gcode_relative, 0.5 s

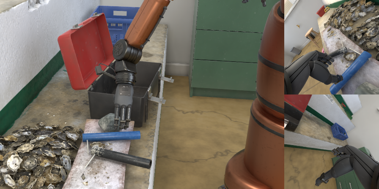R 399 -162 394, 0 0 -100, 100 0 0, 81, tips 13 -10 103, 18 89 104, 3 90 105, -11 90 102. L 289 627 120, 10 6 -99, 82 -56 5, 46, tips 13 -10 105, 18 -68 105, 3 -69 105, -11 -68 102. Camera -572 1277 667, 70 -60 -39, -64 -76 3

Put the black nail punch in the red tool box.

T2 G91 G1 X-53.9 Y39.9 Z11.6 A-3.0 B4.8 C-17.8 S46.2
